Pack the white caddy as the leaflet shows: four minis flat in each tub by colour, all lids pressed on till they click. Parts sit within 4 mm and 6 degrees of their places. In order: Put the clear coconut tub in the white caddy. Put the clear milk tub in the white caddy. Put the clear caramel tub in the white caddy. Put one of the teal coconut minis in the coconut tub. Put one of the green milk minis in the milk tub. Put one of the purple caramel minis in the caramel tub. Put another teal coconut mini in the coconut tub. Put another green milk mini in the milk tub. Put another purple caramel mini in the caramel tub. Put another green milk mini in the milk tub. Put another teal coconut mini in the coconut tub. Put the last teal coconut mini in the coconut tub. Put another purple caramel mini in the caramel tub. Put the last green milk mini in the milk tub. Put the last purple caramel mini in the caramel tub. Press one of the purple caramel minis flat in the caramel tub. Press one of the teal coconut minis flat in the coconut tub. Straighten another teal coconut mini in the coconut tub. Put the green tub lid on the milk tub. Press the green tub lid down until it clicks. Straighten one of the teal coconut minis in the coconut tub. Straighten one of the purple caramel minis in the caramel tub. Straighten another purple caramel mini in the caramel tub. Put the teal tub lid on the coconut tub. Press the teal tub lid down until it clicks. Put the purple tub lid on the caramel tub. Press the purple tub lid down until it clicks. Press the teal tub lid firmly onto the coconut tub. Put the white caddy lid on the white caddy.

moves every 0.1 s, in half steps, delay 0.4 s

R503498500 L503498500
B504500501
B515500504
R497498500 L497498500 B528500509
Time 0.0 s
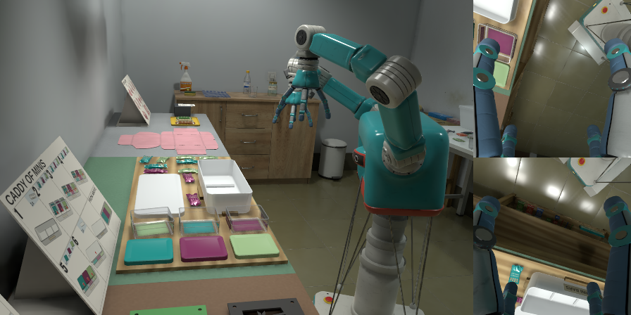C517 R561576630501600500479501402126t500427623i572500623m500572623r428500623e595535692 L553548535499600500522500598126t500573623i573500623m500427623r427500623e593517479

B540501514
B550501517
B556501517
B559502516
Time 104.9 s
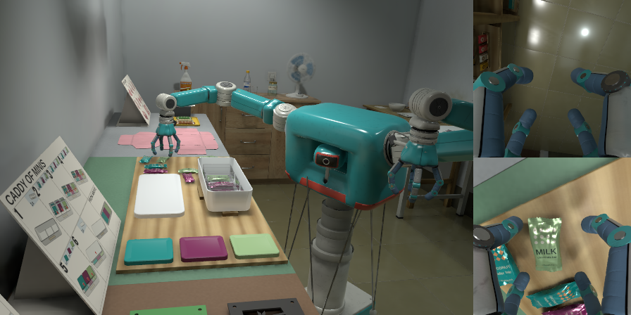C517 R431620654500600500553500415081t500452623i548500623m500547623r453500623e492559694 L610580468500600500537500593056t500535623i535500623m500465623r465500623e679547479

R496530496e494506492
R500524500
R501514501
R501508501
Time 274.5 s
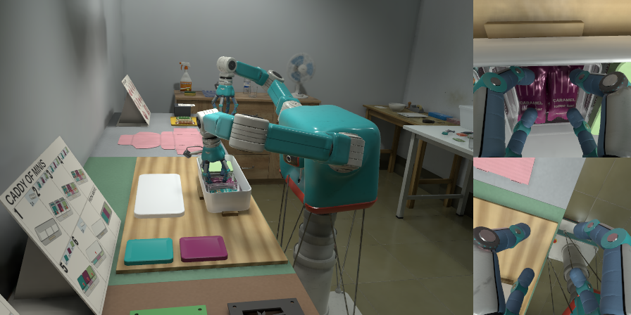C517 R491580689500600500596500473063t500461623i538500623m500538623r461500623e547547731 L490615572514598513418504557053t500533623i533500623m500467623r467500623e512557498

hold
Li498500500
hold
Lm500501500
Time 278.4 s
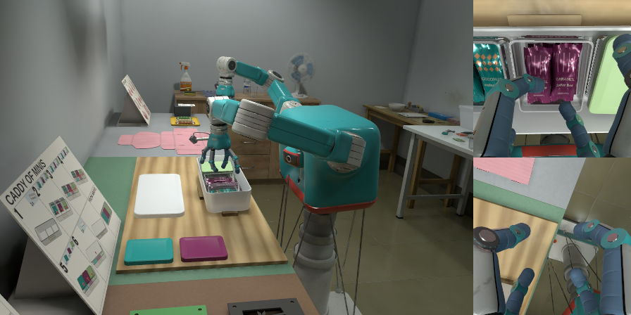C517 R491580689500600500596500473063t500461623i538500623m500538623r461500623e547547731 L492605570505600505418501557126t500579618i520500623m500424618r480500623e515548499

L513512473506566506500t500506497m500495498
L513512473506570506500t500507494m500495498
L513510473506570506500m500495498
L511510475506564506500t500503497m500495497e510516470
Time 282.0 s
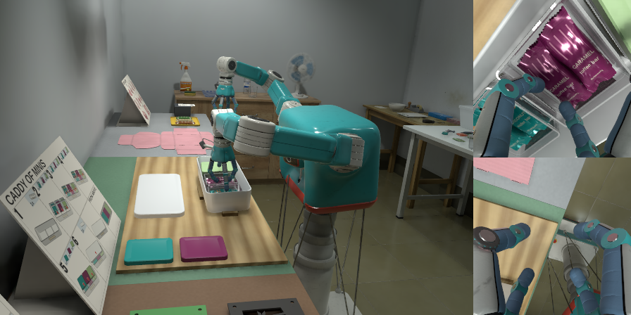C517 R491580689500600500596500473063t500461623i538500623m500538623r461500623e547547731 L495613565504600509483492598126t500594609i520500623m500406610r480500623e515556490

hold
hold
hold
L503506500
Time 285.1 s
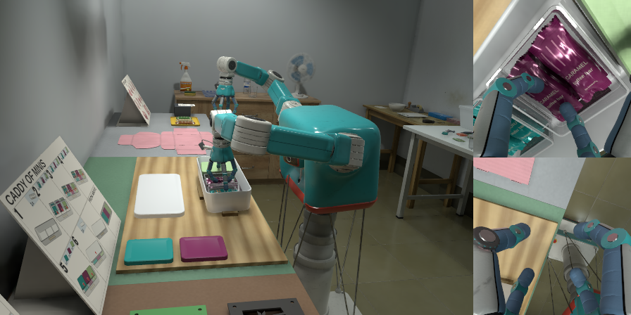C517 R491580689500600500596500473063t500461623i538500623m500538623r461500623e547547731 L495615568505600506483495598126t500594609i520500622m500406610r479500623e513557495

L499504496
L499504496
Li508500500r495500500
L501502496
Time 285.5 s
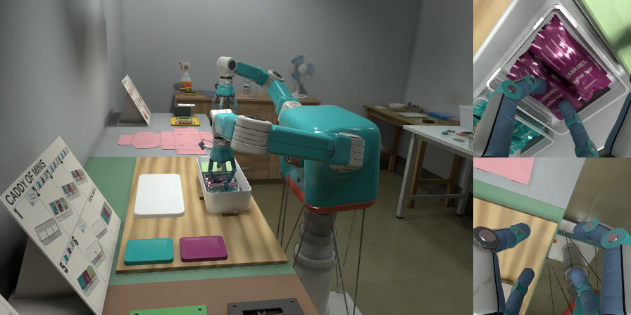C517 R491580689500600500596500473063t500461623i538500623m500538623r461500623e547547731 L495615568505600506483494598126t500594609i517500624m500406610r481500624e514557494

Lr491500502
Li512500502r490500503
Li512500504r489500504
Li508500503
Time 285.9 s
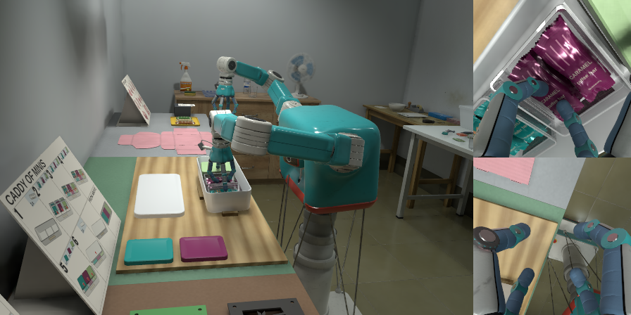C517 R491580689500600500596500473063t500461623i538500623m500538623r461500623e547547731 L494615567505600506483495598126t500594609i515500622m500406610r484500622e514557494

Li501500502r493500503
L501500501i494500501r497500502
L500496500
L501494504
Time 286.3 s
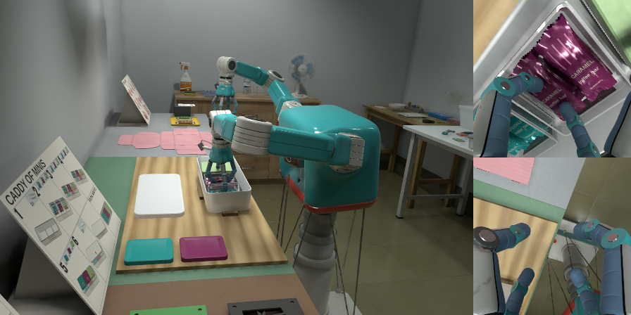C517 R491580689500600500596500473063t500461623i538500623m500538623r461500623e547547731 L494615566505600506483495598126t500594609i524500622m500406610r479500623e514557494

L503494508i493500497r510500496
L501494510r509500496
L501498507i498500498r506500498
L501502504i501500500r501500500
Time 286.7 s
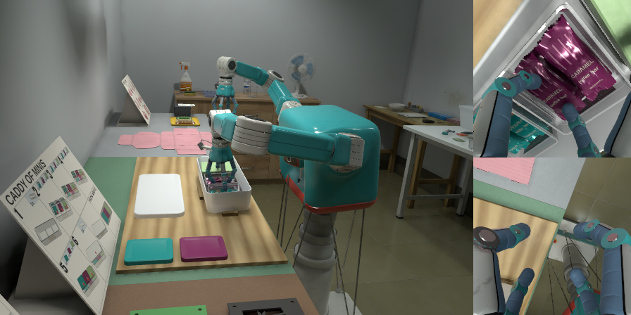C517 R491580689500600500596500473063t500461623i538500623m500538623r461500623e547547731 L494615566505600506483495598126t500594609i524500625m500406610r474500625e514557494

L501506501i502500501r498500501
Li502500501
L503502500i503500501
Li504500501r497500501
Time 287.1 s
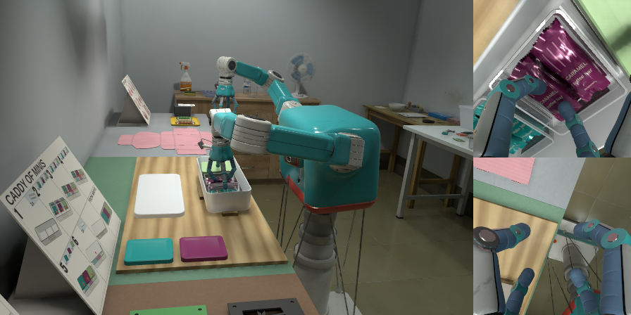C517 R491580689500600500596500473063t500461623i538500623m500538623r461500623e547547731 L494614568505600506483495598126t500594609i517500622m500406610r482500622e513557495

L503502497i506500502
Li508500503r495500502
L503502494r494500503
L503502494r493500503
L503502494
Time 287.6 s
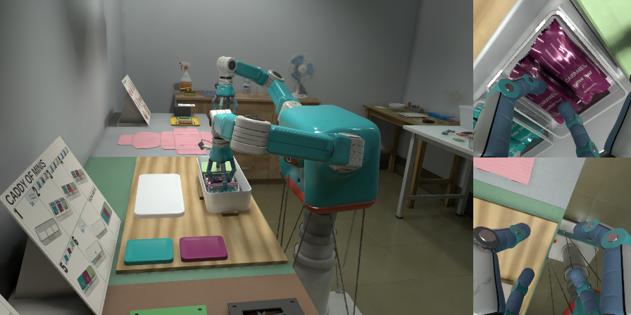C517 R491580689500600500596500473063t500461623i538500623m500538623r461500623e547547731 L494615568505600506483495598126t500594609i518500622m500406610r481500622e513557495

hold
hold
hold
L501498499
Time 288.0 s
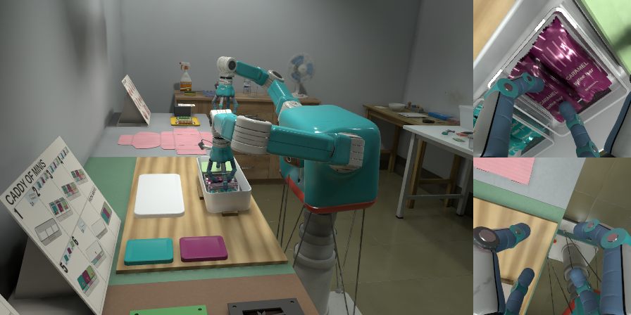C517 R491580689500600500596500473063t500461623i538500623m500538623r461500623e547547731 L495615568505600507483494598126t500594609i521500623m500406610r479500624e514557495

L501492499
L501492507503500500500i495500498r505500498
L500494514
L500502511i495500498r505500498
L501504504
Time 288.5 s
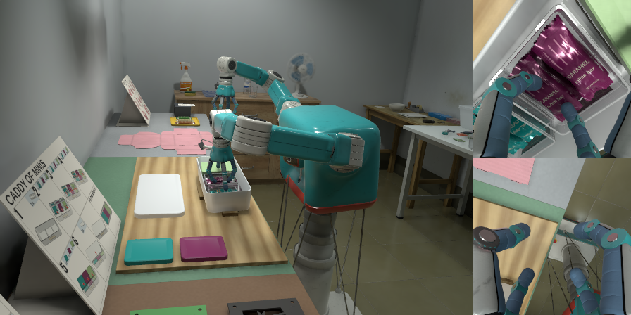C517 R491580689500600500596500473063t500461623i538500623m500538623r461500623e547547731 L495615567505600506483495598126t500594609i524500624m500406610r476500625e514557494

hold
hold
Li500500501
hold
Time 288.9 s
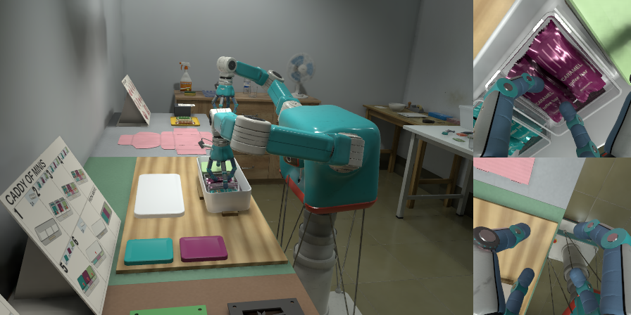C517 R491580689500600500596500473063t500461623i538500623m500538623r461500623e547547731 L494614569505600508483493598126t500594609i520500623m500406610r480500623e513557495

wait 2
L501502499
L501504499i501500500
L503504500
Li502500500
Li503500500
Li503500501
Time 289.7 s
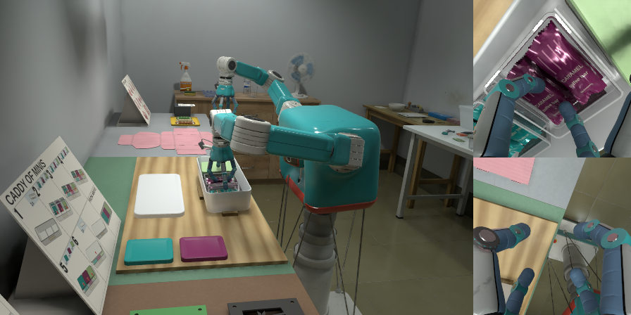C517 R491580689500600500596500473063t500461623i538500623m500538623r461500623e547547731 L495615569505600508483493598126t500594609i519500623m500406610r480500623e513557495

Li503500502r499500501
hold
L500502497r498500501
Li501500502r497500501
Lr496500501
L501502496500498500500
hold
Li503500500r502500499
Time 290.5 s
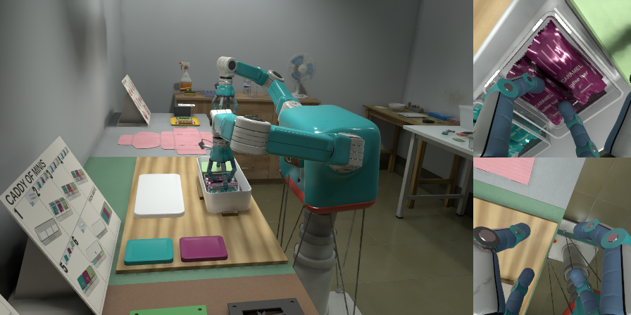C517 R491580689500600500596500473063t500461623i538500623m500538623r461500623e547547731 L495615569505600508483493598126t500594609i520500623m500406610r480500623e513558495

Li504500500r505500499
Li505500500r507500498
Li505500500r507500498
Li504500501r506500498
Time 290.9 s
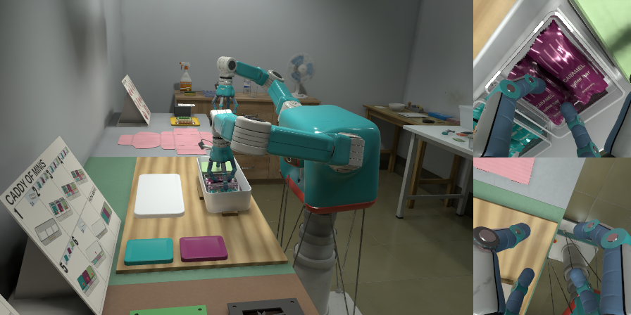C517 R491580689500600500596500473063t500461623i538500623m500538623r461500623e547547731 L494615569504600508482493598126t500594609i519500623m500406610r478500624e513557495

Li503500502r502500500
Li500500502r497500501
Li497500502r495500502
L500498500i495500501
L500492500i496500501
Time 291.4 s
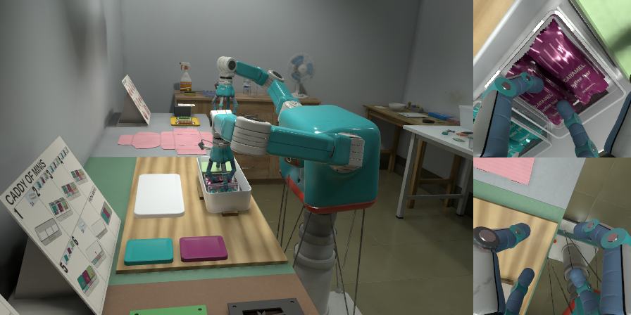C517 R491580689500600500596500473063t500461623i538500623m500538623r461500623e547547731 L495615568505600508482493598126t500594609i521500622m500406610r485500622e513558495

L500488506
L496488521i501500500r499500500
L494492531499498499500i502500500
L493496535i503500500
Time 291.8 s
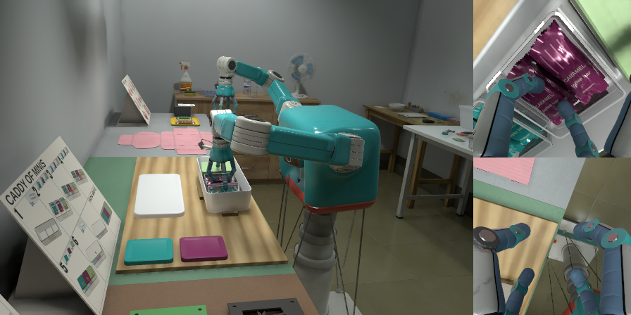C517 R491580689500600500596500473063t500461623i538500623m500538623r461500623e547547731 L494615568504600508482493598126t500594609i519500623m500406610r482500623e513557495

L492496534497498500500
L493494533497496500500i502500499
L496498527
L499504516
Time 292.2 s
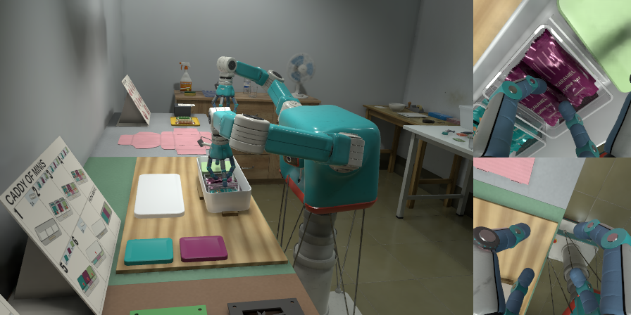C517 R491580689500600500596500473063t500461623i538500623m500538623r461500623e547547731 L494613572505600507481494598126t500594609i518500624m500406610r480500623e512557499

L500506506
L501508501
L503506500
hold
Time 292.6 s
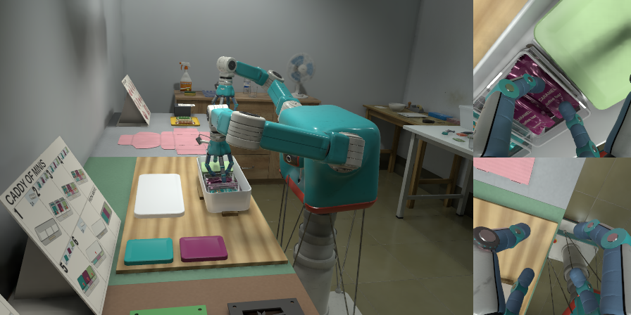C517 R491580689500600500596500473063t500461623i538500623m500538623r461500623e547547731 L492613579506600506479495598126t500594609i520500623m500406610r480500623e510557506

Li499500501
L503500497
Li499500502
L503502497r499500500
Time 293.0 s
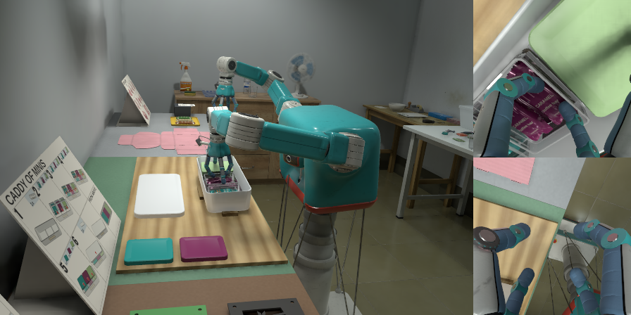C517 R491580689500600500596500473063t500461623i538500623m500538623r461500623e547547731 L492615580505600506479495598126t500594609i520500623m500406610r480500623e510558507

L504502496
Li502500501
L506502497i504500500r501500500
Li506500500r501500500
Li507500500
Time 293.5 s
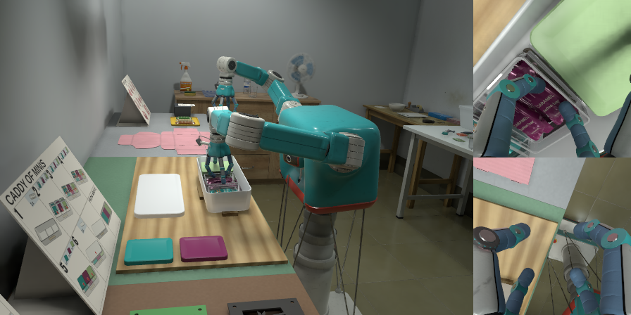C517 R491580689500600500596500473063t500461623i538500623m500538623r461500623e547547731 L492615580505600506479495598126t500594609i519500623m500406610r480500623e510557506

Li507500500
Li506500501
L501498499i502500502r499500501
L500494500i498500502r498500501
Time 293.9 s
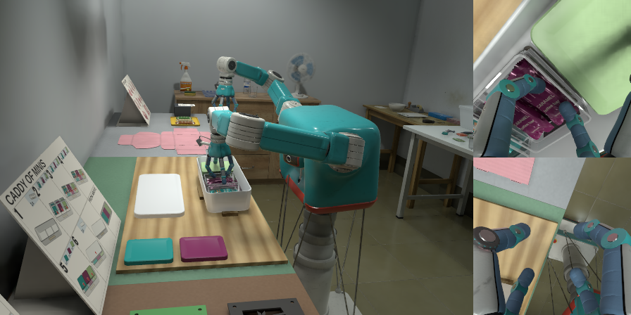C517 R491580689500600500596500473063t500461623i538500623m500538623r461500623e547547731 L492615579505600506479495598126t500594609i519500623m500406610r480500623e510557506

L500488500i493500501
L501482499i491500499r499500500
L503474492i496500499r501500500
L504472479
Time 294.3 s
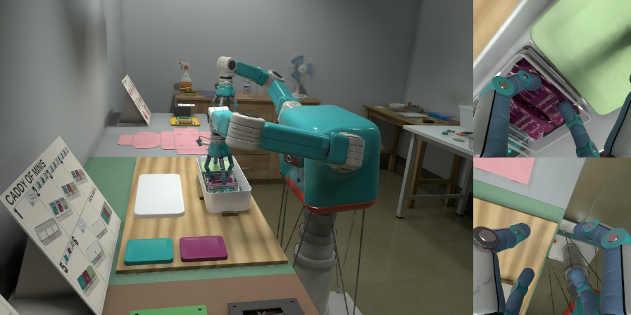C517 R491580689500600500596500473063t500461623i538500623m500538623r461500623e547547731 L492615579505600506479495598126t500594609i525500623m500406610r481500623e510557506

L507470467i502500499
L508470466
L508470466497500500500
L508470466i501500500
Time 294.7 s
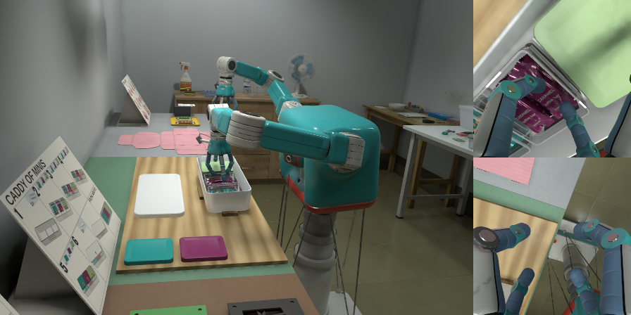C517 R491580689500600500596500473063t500461623i538500623m500538623r461500623e547547731 L492612578505600506479495598126t500594609i518500624m500406610r479500624e510556505

L508476472
L504488484
Le503494497
hold
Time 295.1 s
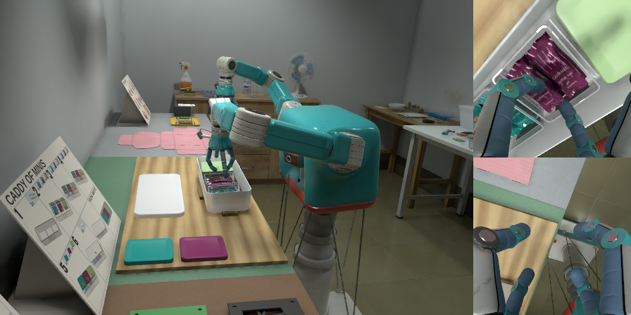C517 R491580689500600500596500473063t500461623i538500623m500538623r461500623e547547731 L494606571505600505479496598126t500594609i519500623m500406610r480500624e513553499

L501496501
Lt500488508i548500501m500514508r452500500
Lt500495503i567500491m500505502r434500491
Lt500505495i571500482m500494495r430500482
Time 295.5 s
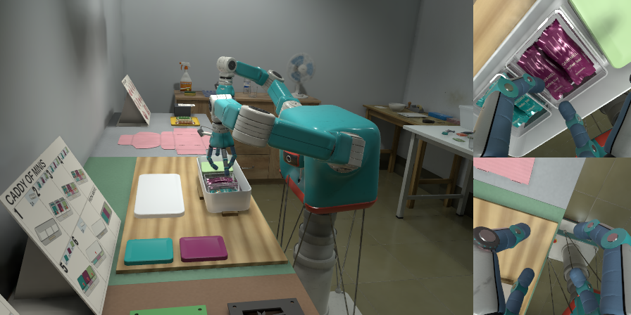C517 R491580689500600500596500473063t500461623i538500623m500538623r461500623e547547731 L494603567505600505479496598126t500594609i520500623m500406610r480500624e515551495

Lt500515488i548500478m500483487r448500473
Lt500514489i528500481r469500478
Lt500509492m500491491
Li508500491m500495494
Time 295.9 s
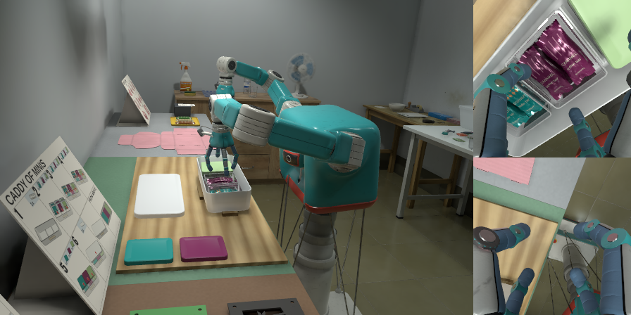C517 R491580689500600500596500473063t500461623i538500623m500538623r461500623e547547731 L494603567505600505479496598126t500587614i552500627m500414615r448500627e515550495

hold
Lt500501498
L496494487500504500500t500495504i494500505m500505505r508500507
L484488462500510500500t500488510i490500509m500509508r512500511
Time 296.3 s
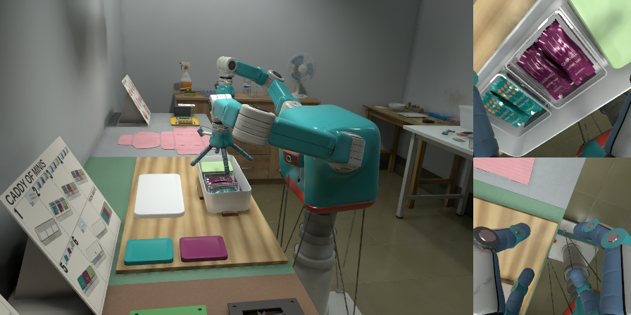C517 R491580689500600500596500473063t500461623i538500623m500538623r461500623e547547731 L494603567505600505479496598126t500603602i601500604m500398602r397500602e515550495

L470486431501514501500t500492506i491500508m500508507r511500509
L459492402501518501500t500498499i496500502m500504502r504500502
L453496385499522504500t500505494r499500498
L455494384492526508500t500503495i505500495m500495495r494500494
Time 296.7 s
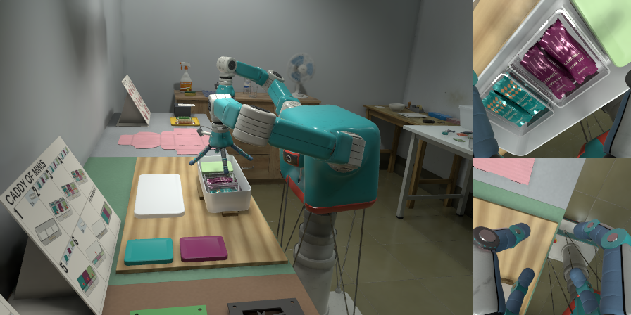C517 R491580689500600500596500473063t500461623i538500623m500538623r461500623e547547731 L493602565505600505482496598126t500599606i600500605m500401605r400500604e515550495

L455490387492530508500t500495503i514500486m500486486r485500486
L452492381494534506500t500499500i509500492m500491492r491500492
L450496377497536503500t500493504i497500502m500503502r504500502e531508460
L449498378499536501500t500496503i502500498m500498498r502500501e523508472
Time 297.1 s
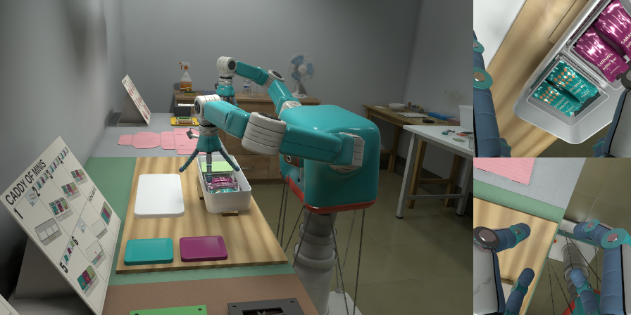C517 R491580689500600500596500473063t500461623i538500623m500538623r461500623e547547731 L483601543504600504496496600126t500593610i590500614m500410614r410500614e521553482

L449498378499536501500i493500504m500507504r510500506e517506480
L449498378500536500500i493500504m500507504r508500505e507508490
L448500377500534500500i491500505m500509505r504500502
L448508380499530501500i497500501m500503501r504500503
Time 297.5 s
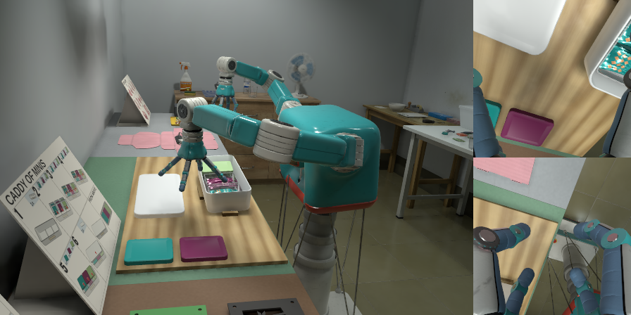C517 R491580689500600500596500473063t500461623i538500623m500538623r461500623e547547731 L472600517500600500522500598126t500588612i595500610m500405609r404500609e527554473

L455526393499526501500i497500502m500503502r503500502
L463544412499520501500
L475556438499512501500
L486560466
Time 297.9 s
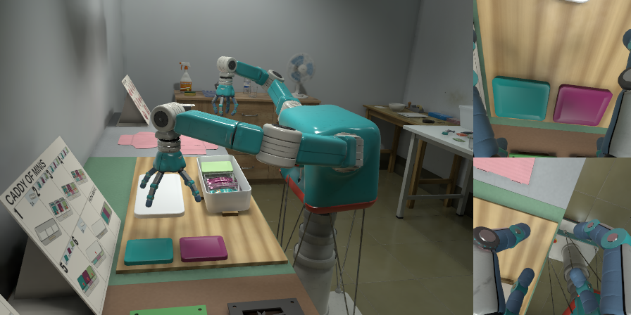C517 R491580689500600500596500473063t500461623i538500623m500538623r461500623e547547731 L459600490500600501546499589126t500586615i588500614m500412614r412500613e529556470

L496546487
L500522497
hold
hold
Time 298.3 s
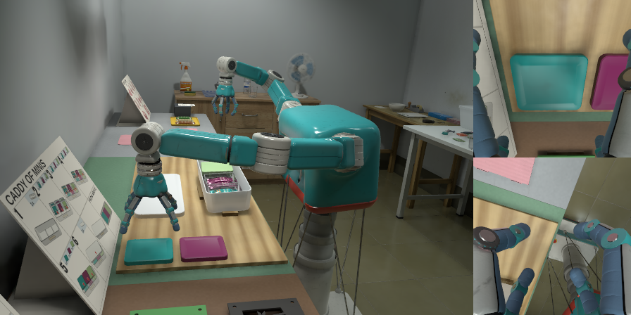C517 R491580689500600500596500473063t500461623i538500623m500538623r461500623e547547731 L452611473500600501556499583126t500586615i586500615m500414615r414500615e524563474

hold
L500496500
hold
L503504492
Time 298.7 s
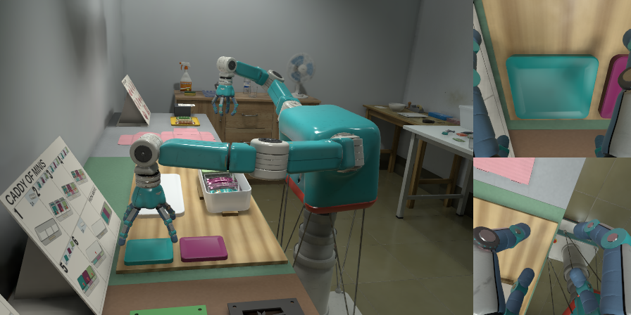C517 R491580689500600500596500473063t500461623i538500623m500538623r461500623e547547731 L451616472500600500557500582126t500586615i586500615m500414615r414500615e524566474

L506514480
L507524476
L506530480
L504530490
L503526497499500499500
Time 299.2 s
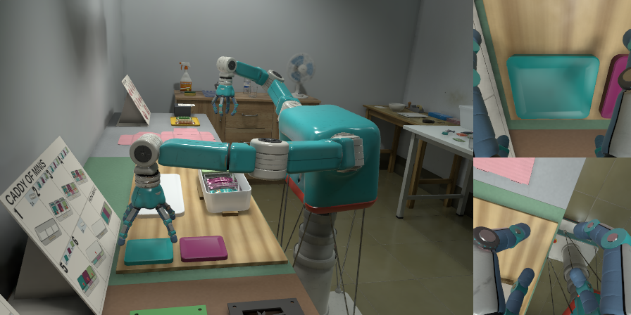C517 R491580689500600500596500473063t500461623i538500623m500538623r461500623e547547731 L451616472500600500557500582126t500586615i586500615m500414615r414500615e524566474

L501522501
L501518501
L503510500
hold
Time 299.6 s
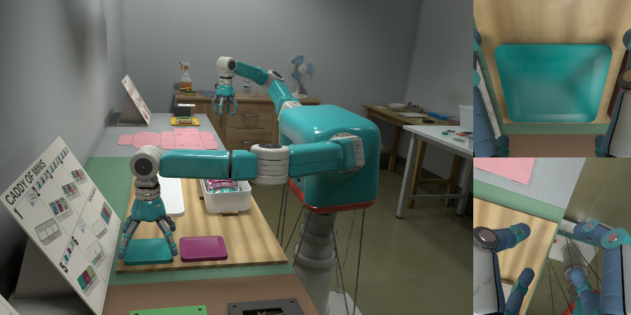C517 R491580689500600500596500473063t500461623i538500623m500538623r461500623e547547731 L452623468500600500556500583126t500586615i586500615m500414615r414500615e525569473

hold
L500496500t500497502i496500502m500504502r503500502
Lt500489508i488500508m500512508r512500508
Lt500488508i488500508m500512508
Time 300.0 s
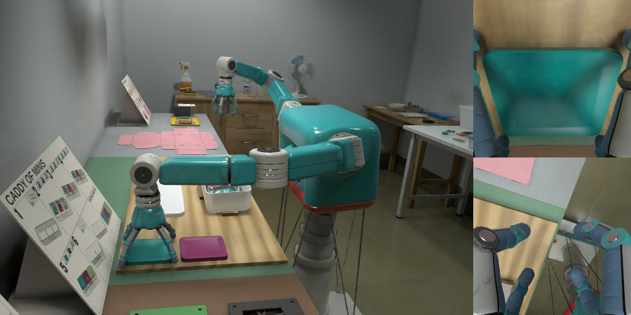C517 R491580689500600500596500473063t500461623i538500623m500538623r461500623e547547731 L452627468500600500556500583126t500586615i586500615m500414615r414500615e524572473

Lt500489506i489500506m500511506r511500506
Lt500498500i496500501m500503501r504500501
Lt500495501i492500503m500508503r510500504
L503498500t500492502i487500504m500513504r515500505
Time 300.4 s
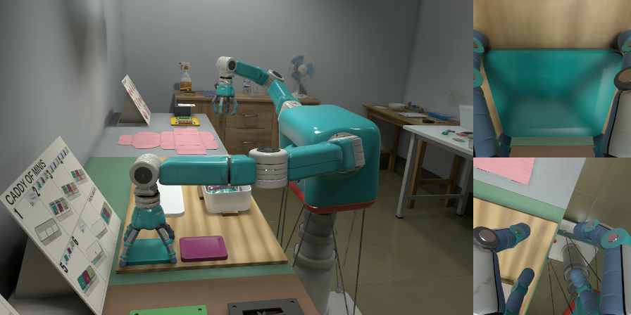C517 R491580689500600500596500473063t500461623i538500623m500538623r461500623e547547731 L452627468500600500556500583126t500580619i581500618m500419619r419500619e524572473

L504472501
L504444504t500492503
L507424513r513500505
L511418523m500510504
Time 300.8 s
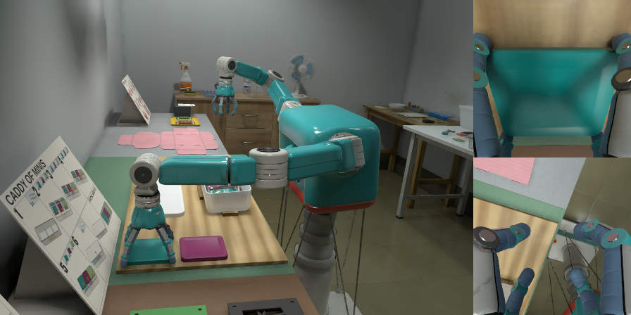C517 R491580689500600500596500473063t500461623i538500623m500538623r461500623e547547731 L452627468500600500556500583126t500579620i579500620m500421620r421500619e524572473

L523420540
L534430557
L548448579
L561466600
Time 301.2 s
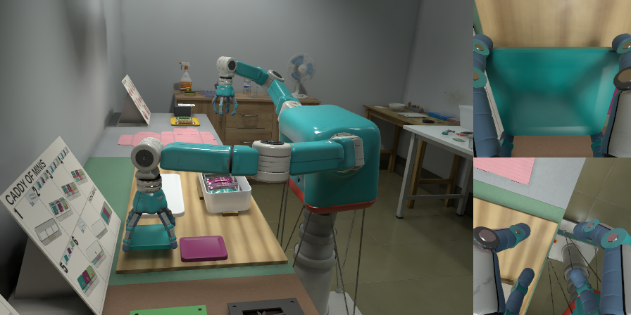C517 R491580689500600500596500473063t500461623i538500623m500538623r461500623e547547731 L453615470500600500556500583126t500578619i578500620m500423620r422500620e525567472

L568482610
L569492612503502500500
L566496612t500491504i490501504e510486496
L568498613
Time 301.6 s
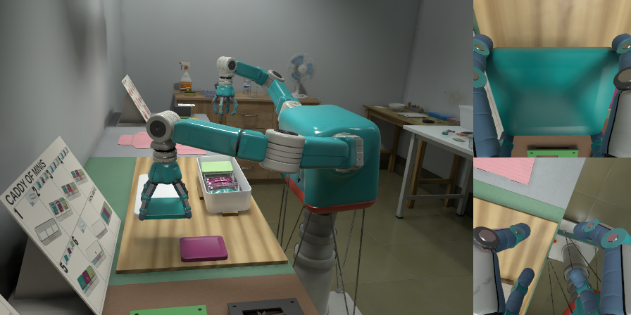C517 R491580689500600500596500473063t500461623i538500623m500538623r461500623e547547731 L462602484500600499557501583126t500578619i578500620m500422620r421500619e531559468

L565504610504500496500
L561510606508500492500
L561508603508500492500
L561504603507502496500
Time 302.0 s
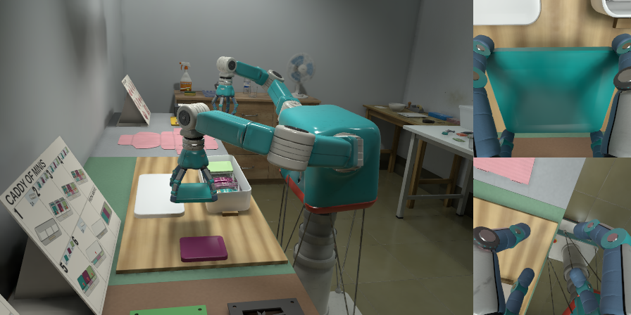C517 R491580689500600500596500473063t500461623i538500623m500538623r461500623e547547731 L477601508500600499557501582126t500578620i577500620m500423620r422500620e535556464

L551506585
L537510559501500499500i491501504m499510504r512501505
L521506533
Li491501504m499510504r512501505e497494506
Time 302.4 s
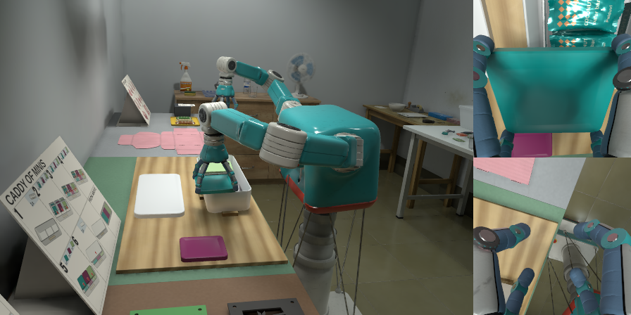C517 R491580689500600500596500473063t500461623i538500623m500538623r461500623e547547731 L491603531504600504557495582126t500578620i577500620m500423620r422500620e531555468

L501498501i491501504m499510504r512501505
Li491501504m499510504r512501505
Lt499490504i491501504m499510504r512501505
L500498506499500499500i491501504m499510504r512501505
